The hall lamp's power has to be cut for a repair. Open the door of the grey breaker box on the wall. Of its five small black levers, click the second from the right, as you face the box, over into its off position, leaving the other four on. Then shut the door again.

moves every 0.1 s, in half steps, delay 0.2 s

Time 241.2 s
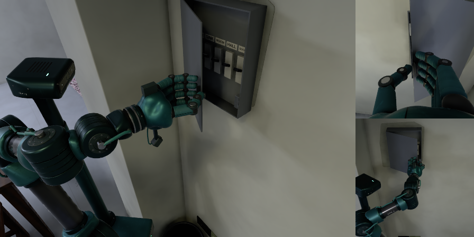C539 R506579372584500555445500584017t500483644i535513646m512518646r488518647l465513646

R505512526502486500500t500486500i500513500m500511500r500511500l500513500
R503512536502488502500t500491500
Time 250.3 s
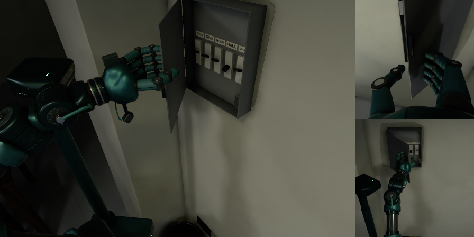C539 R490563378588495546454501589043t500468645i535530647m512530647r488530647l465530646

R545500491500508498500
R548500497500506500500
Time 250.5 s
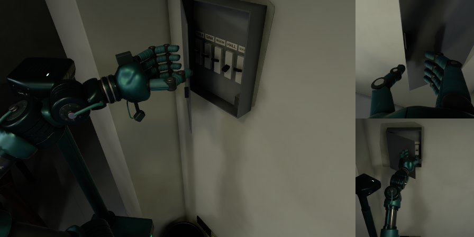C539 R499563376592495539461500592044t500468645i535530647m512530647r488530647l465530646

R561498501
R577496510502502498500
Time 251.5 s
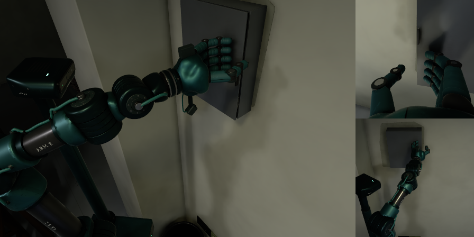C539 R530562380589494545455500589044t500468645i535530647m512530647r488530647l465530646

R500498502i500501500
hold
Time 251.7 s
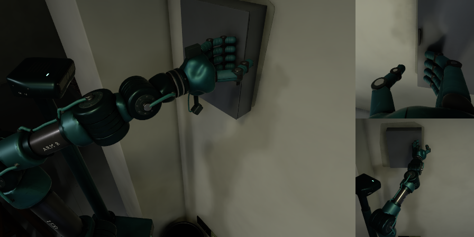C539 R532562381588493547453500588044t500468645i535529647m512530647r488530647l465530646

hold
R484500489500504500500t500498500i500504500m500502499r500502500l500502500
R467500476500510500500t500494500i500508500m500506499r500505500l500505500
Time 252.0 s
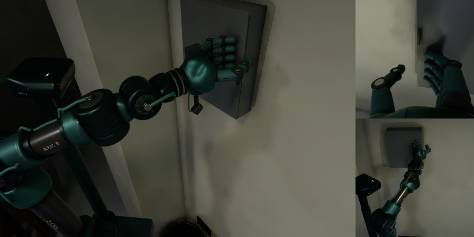C539 R532561381588493547453500588044t500468645i535529646m512530647r488530647l465530646

R446498461500514500500t500491500i500510500m500509500r500508500l500509500
R443502456500516500500t500489500i500511500m500511500r500511500l500511500
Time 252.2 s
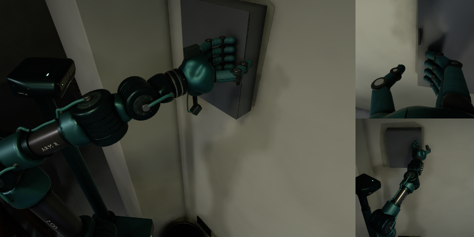C539 R530561379589493545455500589045t500468645i535531646m512530647r488531647l465531646

R438500455500516500500t500487500i500511500m500512500r500512500l500512500
R445500457500516500500t500487500i500511500m500512500r500512500l500512500
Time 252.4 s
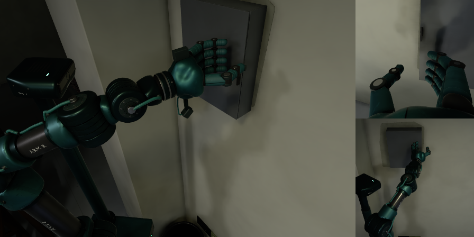C539 R526561377591493542458500591051t500465645i535535646m512534647r488534647l465534647

R453500464500512500500t500486500i500511500m500512500r500512500l500512500
R467502474500510500500t500486500i500511500m500512500r500512500l500512500
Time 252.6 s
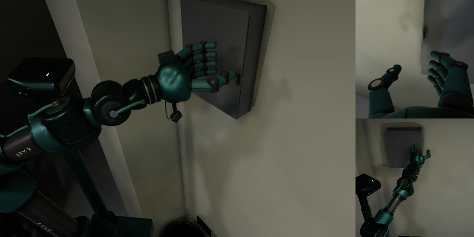C539 R520562372593493537463500593064t500459645i535542647m512541647r488541647l465541647

R483500485t500486500i500512500m500512500r500512500l500512500
Rt500485500i500512500m500511500r500512500l500511500
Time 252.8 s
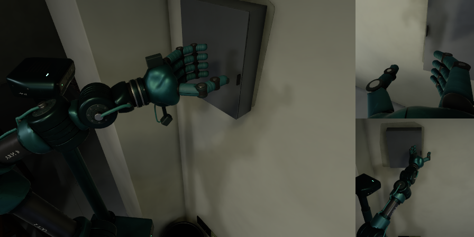C539 R514562367594492532468500595081t500450645i535550647m512550647r488550647l465550647

Rt500487500i500512500m500511500r500511500l500511500
Rt500487500i500511500m500511500r500510500l500509500
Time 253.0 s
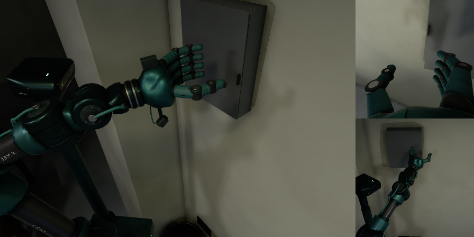C539 R512561366595492530469500595096t500443645i535557647m512557647r488557647l465557647

Rt500489500r500511500l500510500
Rt500490499i500506500m500507500l500506500
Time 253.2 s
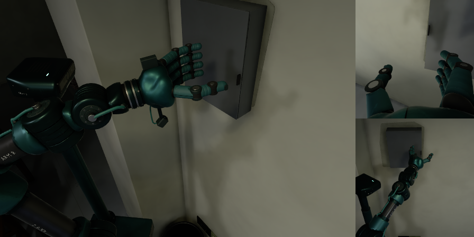C539 R513561366595492530470500595110t500436645i535565647m512564647r488564647l465564647

Rt500493499i500505500m500505500l500505500
Rr500501500
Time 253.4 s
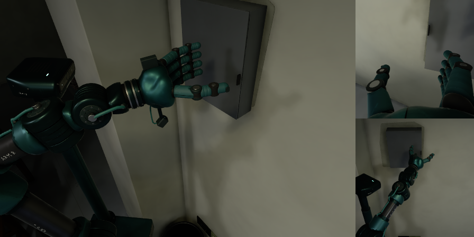C539 R513561366595492530470500595123t500429645i535570647m512570647r488572647l465570647

hold
hold
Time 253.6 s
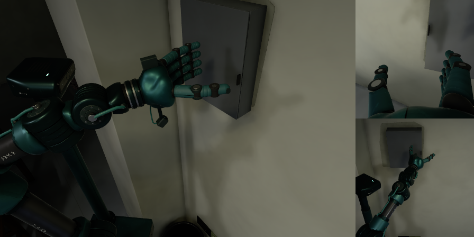C539 R513561366595492530470500595126t500425645i535574647m512574647r488574647l465573647

hold
hold
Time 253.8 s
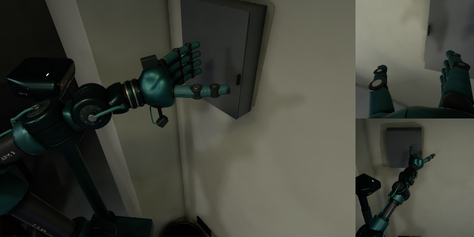C539 R513561366595492530470500595126t500424644i535574647m512574647r488574647l465574647

hold
hold
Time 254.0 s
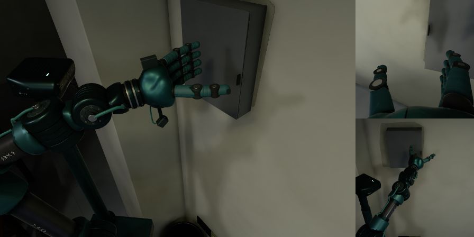C539 R513561366595492530470500595126t500424644i535574647m512574647r488574647l465574647

hold
hold
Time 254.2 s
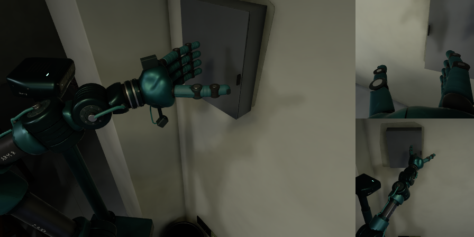C539 R513561366595492530470500595126t500424644i535574647m512574647r488574647l465574647

hold
hold
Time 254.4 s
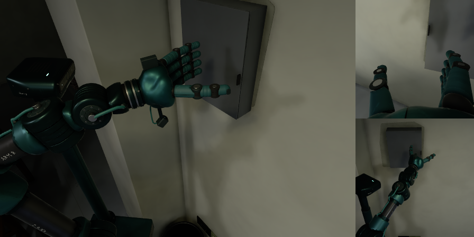C539 R513561366595492530470500595126t500424644i535574647m512574647r488574647l465574647

done
